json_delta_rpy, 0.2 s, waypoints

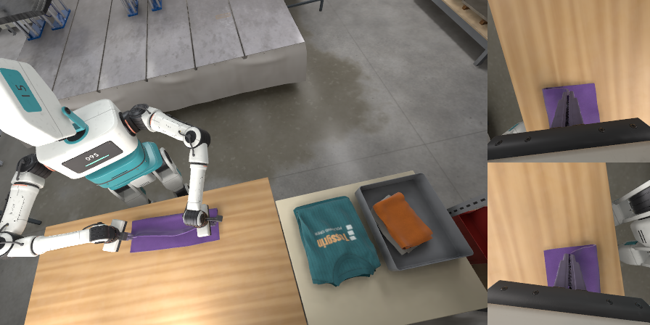R 378 -104 62, -17 -5 -98, -80 60 10, 3. L 520 283 62, -11 10 -99, 93 -33 -13, 3. Base. Camera 876 414 1154, -46 12 -88, 46 88 -12

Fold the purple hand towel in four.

{"right": {"position": {"x": 21.1, "y": -8.5, "z": -17.0}, "rotation": {"roll": -0.2, "pitch": -0.3, "yaw": -1.0}, "grip": 0.01}, "left": {"position": {"x": 21.1, "y": -8.5, "z": -17.0}, "rotation": {"roll": 0.0, "pitch": -0.5, "yaw": 0.0}, "grip": 0.00}}
